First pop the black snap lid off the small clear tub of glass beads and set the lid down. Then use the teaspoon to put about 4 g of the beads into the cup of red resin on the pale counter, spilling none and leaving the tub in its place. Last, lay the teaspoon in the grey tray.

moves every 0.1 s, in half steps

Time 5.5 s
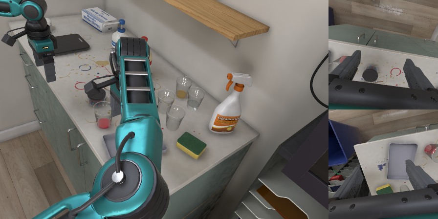C541 R493616369500600500438500579094e501573296 L418627431500600500438500579094e346571415

hold
hold
L501500504502498498500
L504500509503494493500
L506502513505492491500
L507502519506488487500e487500494
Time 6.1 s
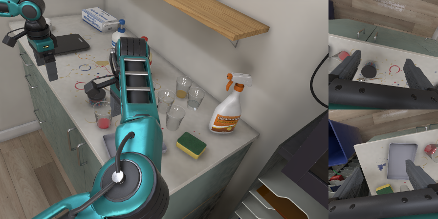C541 R493616369500600500438500579094e501573296 L419627434505600503434501576094e345572415

L510500525507484483500e483500493
L513498528509482480500e479508496
L514498534510480476500e477512494
L517496538509478472500e472514493
L519490541511476468500e470516493
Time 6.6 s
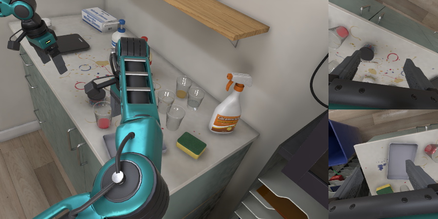C541 R493616369500600500438500579094e501573296 L423626443526595514422512562094e339574413

L522488543510476464500e468520493
L526486542509476460500e466526494
L530480541508476456500e469530495
L533474539508478452500e471532495
L535468535505480446500e471536495
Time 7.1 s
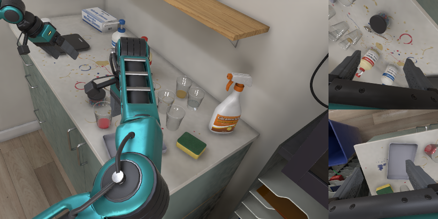C541 R493616369500600500438500579094e501573296 L431621454558575531421541546094e331581411

L537462528502482443500e475538496
L542454519500488441500e480542500
L546446508499494439500e484548503
L545438500503500437500e491546504
L542430497514506439500e497548507
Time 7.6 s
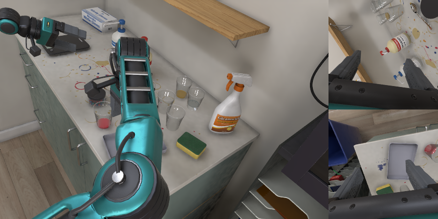C541 R493616369500600500438500579094e501573296 L443606458588531537455578543094e326593411

L535420500533512447500e502548510
L527418501558516459500e511544514
L520424498576514470500e515538514
L518436489586512479500e519538515
L519446472591510484500e523534516
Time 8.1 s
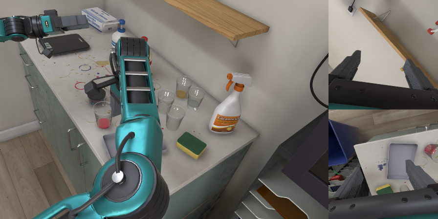C541 R493616369500600500438500579094e501573296 L450586455595481524486543589094e329605415

Re500496500 L523456457593512486500e527528516
L526470443593514488500e532522521
L530486426594518490500e536518520
L530504416594520492500e536514518
L529522410592522494500e538510518
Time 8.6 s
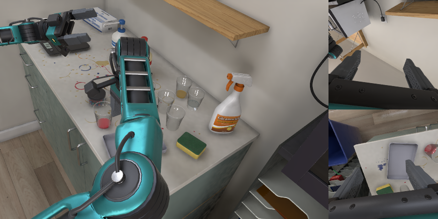C541 R493616369500600500438500579094e501572296 L458581436593468482502455589094e338611420

L529540410591526496500e540506517
L525556412591530498500e542500517
L518568420589532498500e539492515
L512580431587532501500e537486514
L507588446586534505500e541486513
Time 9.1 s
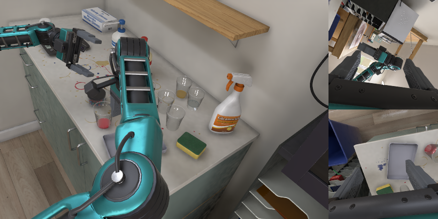C541 R493616369500600500438500579094e501572296 L463600414580504440519404520094e349610424

L500592464583536510500e543482513
L493594481577534513500e536478510
L486590499573534513500e532476509
L478582516570534516500e533474504
L475574531567532521500e533470504
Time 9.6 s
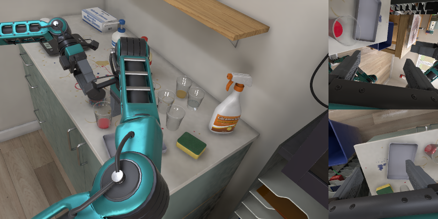C541 R493617369500600500438500579094e501572296 L460625413554559440525421445094e359604427

L471562542563530521500e531468503
L468548548557528522500e527472501
L467538555551524523500e524470500
L468526559547520524500
L467514557543518523500
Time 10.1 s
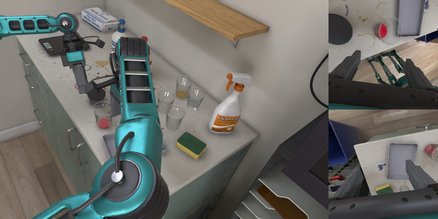C541 R493616369500600500438500579094e501572296 L450635427524592469520464409094e366596427

L467506555538514522500
L470500550534512520500e509474496
L473496545528510519500e511474496
L478492538523508516500e514482498
L481492532519504513500e506486497
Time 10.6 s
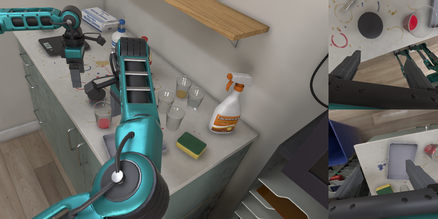C541 R493616369500600500438500579094e501572296 L443635440505600494515494401094e369590426

L486494523514504510500
L490494514510502508500
L495498507
L498500502
hold
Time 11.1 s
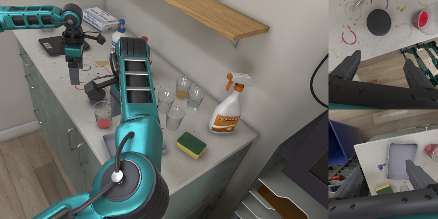C541 R493616369500600500438500579094e501572296 L441634443500600500514500401094e370588426

hold
R488506512504510511500 L520510511500502500500
R476514527510522523500 L540520521500502500496
R469520540514530532500 L553534525
R463520545517534538500 L553542525
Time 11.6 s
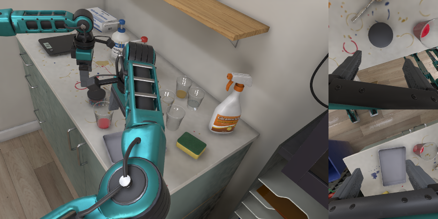C541 R487620375482598509455483588094e503577297 L450639447500600500513500401090e378590426

R458522550518538542500 L545546523
R456522552518540544500 L536542518
R458520552518540544500 L520526509
R460518552520542543500
R459518554520542543500 L500500500
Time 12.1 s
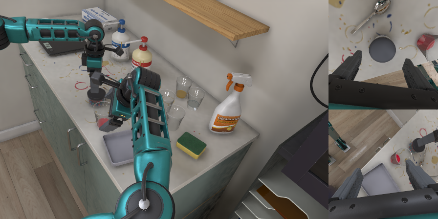C541 R476625390453580538504459591094e508589296 L456647450500600500513500401090e387593426

R461518556520540543500
R465518555520540543500e512542488
R465518553520542543500e509540492
R465516553520542543500
R467518553520540543500
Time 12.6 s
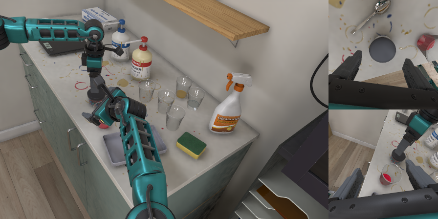C541 R466630405448549570555457571094e511602294 L456647451500600500513500401090e386593426

R469518552520540543500
R469516552520542543500
R467516553520542543500
R466516551520540543500e461450566
R474516547518538542500e457480567
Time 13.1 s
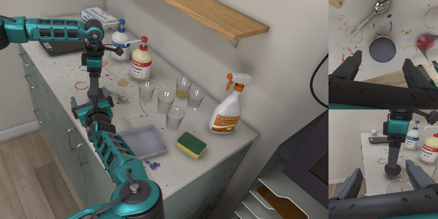C541 R457634419466515593591480537094e505600304 L456646451500600500513500401090e386593426

R481518544517538538500e458512560
R484518535514532532500e462534551
R484514527510526525500e469534540
R491508516506516513500
hold
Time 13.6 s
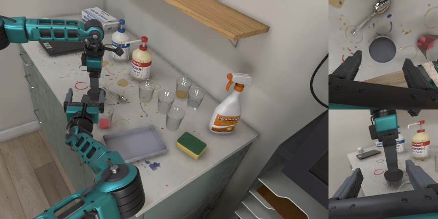C541 R453638427487500599599500513094e496606316 L456647451500600500513500401090e386593426

hold
hold
L500518502500500500497
L500536502
L501548504
L503548504500500500495
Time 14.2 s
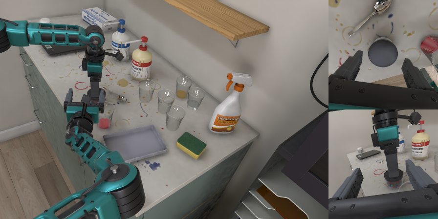C541 R453638427487500599599500513094e496606316 L456653451500600500513500401087e387596426

L500540502
L500526500
L500512500
hold
L500500500
hold
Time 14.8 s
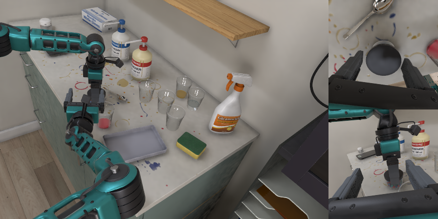C541 R453638427487500599599500513094e496606316 L456660451500600500513500401085e387598426

L500500500500498498460
L500500500500498500460
L500500500500500500460
hold
L500500500500500500460
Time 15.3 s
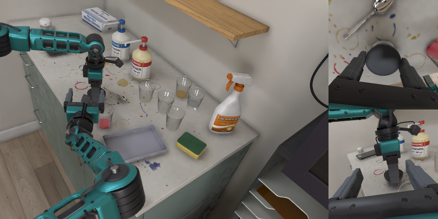C541 R453638427487500599599500513094e496606316 L456660451500600500513500401073e387598426

L500500500500500500490
L500496498500500500490
L497478496500500500490
L497456492
L496442487
L493434481
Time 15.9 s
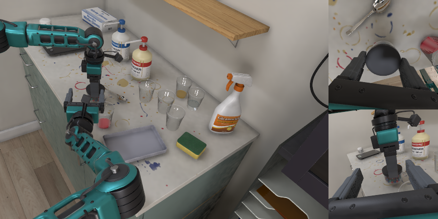C541 R453638427487500599599500513094e496606316 L455651450500600500514500401073e385595426

L491430473e485464497
L489432463
L490444455
L491458449
L494472444
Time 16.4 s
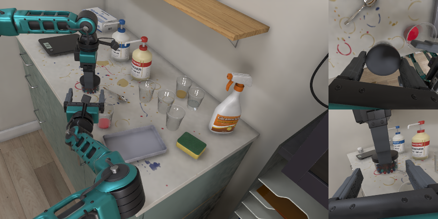C541 R453638427487500599599500513094e496606316 L453635439500600500514500401073e380588425

L498482443
L501492449
L503498457
L504500463
L505498469
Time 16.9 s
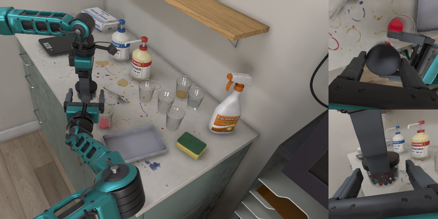C541 R453638427487500599599500513094e496606316 L453633425500600500514500401073e380586425

L503498483
hold
L500500500
hold
R500500500500500500460
R500500500500500500460
R500500500500500500460 L500500500
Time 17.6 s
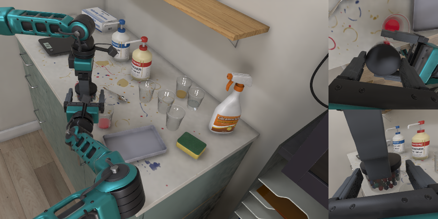C541 R453638427487500599599500513094e496606316 L454633423500600500514500401073e380586425

hold
R500500500500500500460
R500500500500500500460
R500500500500500500460
R500500500500500500490
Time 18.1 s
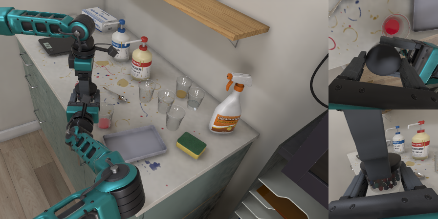C541 R453638427487500599599500513065e496606316 L454633423500600500514500401073e380586425

R500500500500500500490
R500500500500500500490 L500494500
L500488500
L500474500
L500464500
L500462500
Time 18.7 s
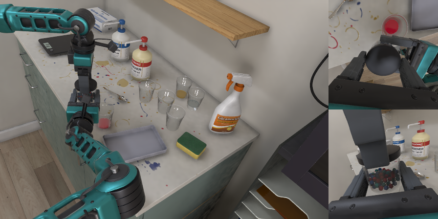C541 R453638427487500599599500513065e496606316 L454628423500600500513500401073e381584424

L500464500
L500478498
hold
hold
hold
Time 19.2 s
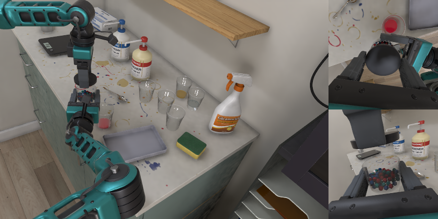C541 R453638427487500599599500513065e496606316 L454623423500600500514500401073e381582424

L495502527
L488504557e488502502
L481508578e486504502
L481510587
L478520585
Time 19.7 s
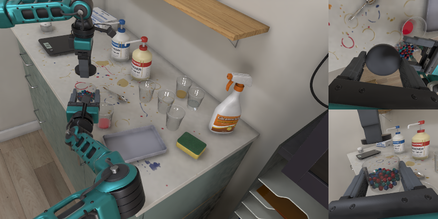C541 R453638427487500599599500513065e496606316 L449625441500600499514499401073e379584424

L475534578
L472554562
L472572546
L471584532
L470592524
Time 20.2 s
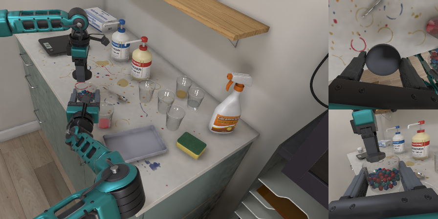C541 R453638427487500599599500513065e496606316 L441643455500600500513500401073e374592427

L470596524
L474592525
L478582526e490522502
L484570523
L491550516
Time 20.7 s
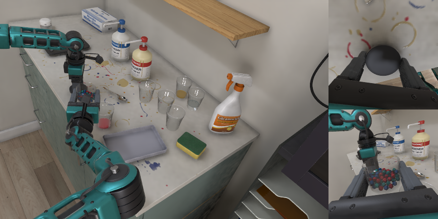C541 R453638427487500599599500513065e496606316 L435666461500600499514500401073e370600428

L495534509502500500514
L499516504
L500504502500500500500
hold
hold
hold
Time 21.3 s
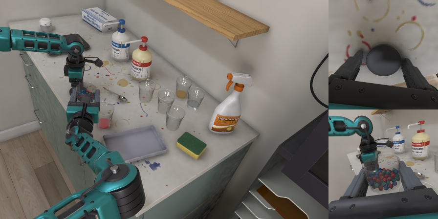C541 R453638427487500599599500513065e496606316 L435669462500600500513500401087e371602428

L499472496
L501440494
R500498498 L506418491
L512408486
L517404481
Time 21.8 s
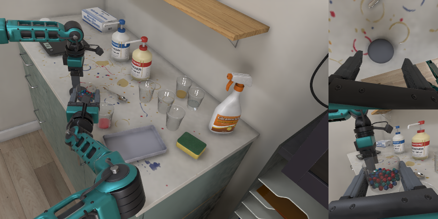C541 R453638427487500599599500513065e496606316 L436653460500600500513500401087e370596427

L520402474
L525406469
L526414463
L528434450e521464492
L529454436
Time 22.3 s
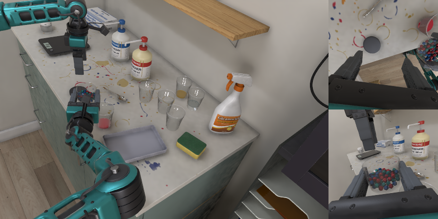C541 R453638427487500599599500513065e496606316 L443628450500600500513500401087e375587426

L532476419
L535496409
L531508411
L527514422498500500496
L519524444
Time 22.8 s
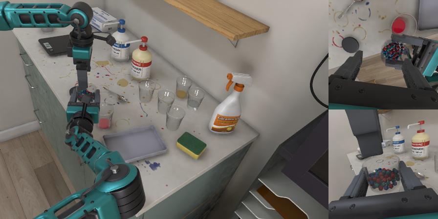C541 R453638427487500599599500513065e496606316 L452627428500600500514500401087e379584425

L512534467
L505536485
L501530496
L500518500
hold
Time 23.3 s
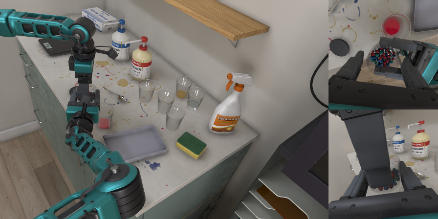C541 R453638427487500599599500513065e496606316 L454635423500600500514500401083e380587425

hold
L500500500500500500460
L500500500500500500460
L500500500500500500460
L500500500500500500460
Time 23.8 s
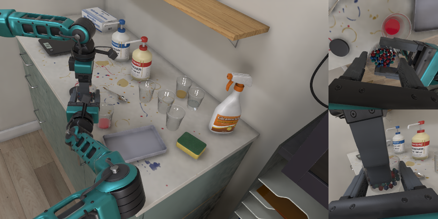C541 R453638427487500599599500513065e496606316 L454635423500600500514500401067e380587425

L500500500500500500460
L500500500500500500490
L500498500500500500490
L500498500500500500490
hold
L500500500
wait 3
R500500500500500500523
hold
hold
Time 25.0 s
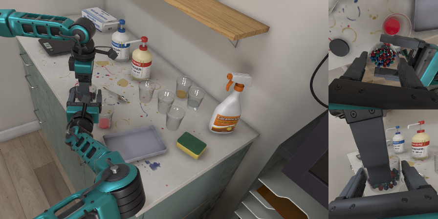C541 R453638427487500599599500513081e496606316 L454635423500600500514500401067e380587425

hold
hold
hold
L498500513
L496500533e494496499
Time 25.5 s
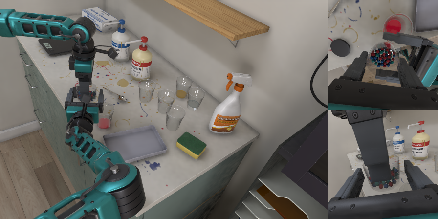C541 R453638427487500599599500513088e496606316 L453635425500600500514500401067e380587425

R499500496 L497506553
R502500487 L501512563
R503500473 L506522566
R504498457 L508532566
R508490444 L510544559
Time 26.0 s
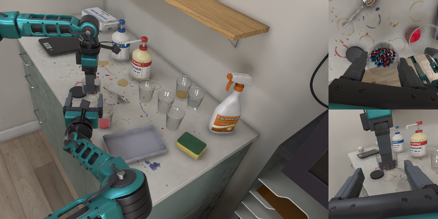C541 R454637419487500599599500513088e499605312 L454641443500600499514499401067e382590426

R509478433 L511556549
R511466427 L511562537
R517460424e536458437 L506560523
R528460420e534458427 L503554516
R538464414e535466411 L502544510
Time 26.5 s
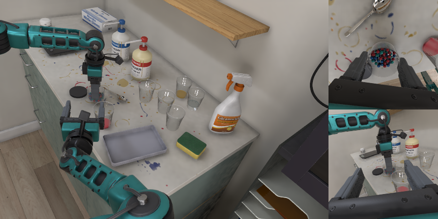C541 R460628398487500599599500513088e509595296 L456657451500600500514500401067e387596426

R547472408e534480394 L501534506
R556482405e531492379 L500524502
R562488402e523502364 L500512500500500500519
R563490399e510512352 L500506500
R561490400e495518346
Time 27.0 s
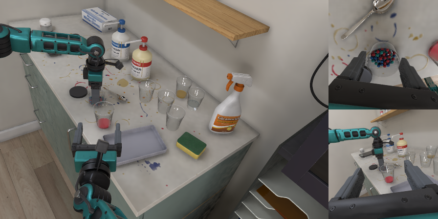C541 R476623371487500599599500513088e517593261 L456662451500600500514500401077e387599426

R561490400e476530344
R555492411e464540356
R544494429500498502500e460538391
R537496443
R535498447500500500500
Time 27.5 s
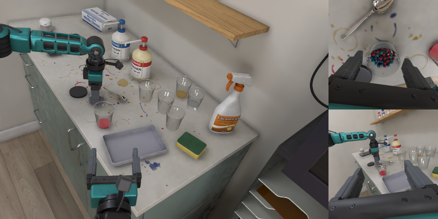C541 R489621350486500599599500514088e508602226 L456662451500600500514500401086e387599426

R536498449
R532496452
R517498471
R505500491
hold
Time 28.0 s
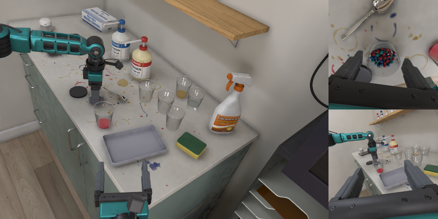C541 R495621341486500599599500514088e501603215 L456662451500600500514500401086e387599426

hold
L502482502501504496497
L505466507501510492500
L513460514499518484482
L520464521497526474466
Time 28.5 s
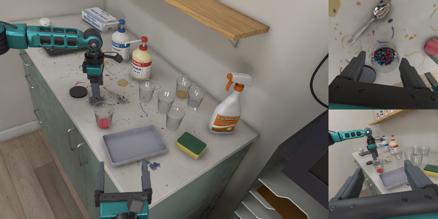C541 R495621341486500599599500514088e501603215 L458655453510600499503499400070e385598426

L528474532495532462500
L534482541496536454471
L538488544495534448500
L538492544491528447500
L536496540490520453500
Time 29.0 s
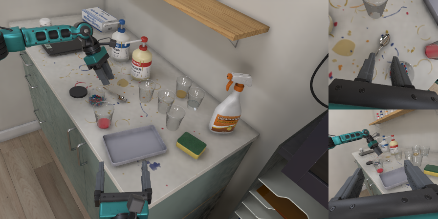C541 R495621341486500599599500514088e501603215 L467651465550585485473499404036e382604427

L530498533491514461500
L516498520496506476500
hold
hold
hold
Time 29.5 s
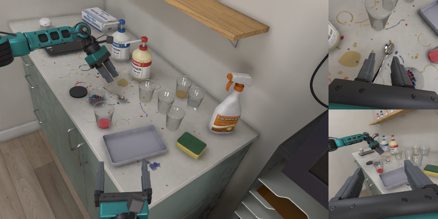C541 R495621341486500599599500514088e501603215 L470650468561576480469500405036e385609427

L502516500500502500496
L500534500500502500493
L500548500
L500552502
L500548502
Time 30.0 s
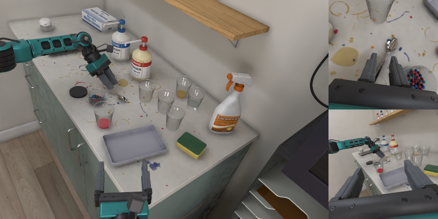C541 R495621341486500599599500514088e501603215 L470661468561576479468500405029e386613426

L500538500
L500528500
L502518500500502500497
hold
hold
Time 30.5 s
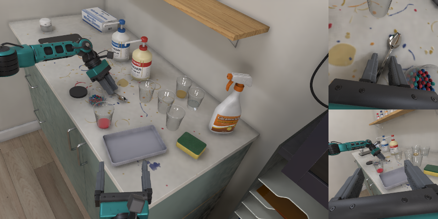C541 R495621341486500599599500514088e501603215 L471667468561576479467500406026e389616425

hold
L498500500
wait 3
L499500494500500500494
L496500489500500500487
L494500489
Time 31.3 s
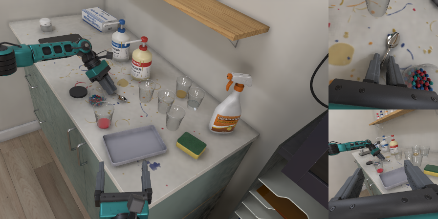C541 R495621341486500599599500514088e501603215 L470667467561577479467500406014e386616426

L496500489
L498500486
L496500489
L497500494
hold
